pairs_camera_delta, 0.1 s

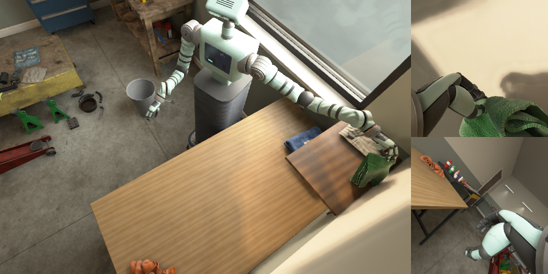R -337 -122 1389, -26 70 66, -57 44 -69, 43, tips 13 12 105, 18 67 105, 3 67 105. L 781 95 933, 36 90 25, -34 -12 93, 2, tips 4 -26 104, 18 -38 104, 3 -43 108. Base. Camera 1342, 3 -48 -88

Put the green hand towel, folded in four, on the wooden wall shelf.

R: position x=+0 y=+0 z=+0 thumb thumb_x=+0 thumb_y=+0 thumb_z=+0 middle middle_x=+0 middle_y=+0 middle_z=+0 | L: position x=-5 y=-4 z=+13 grip=-2 thumb thumb_x=+12 thumb_y=-29 thumb_z=-12 index index_x=-3 index_y=+18 index_z=-10 middle middle_x=+2 middle_y=+14 middle_z=-9 | base forward=+0 left=+0 turn_left=+0.0
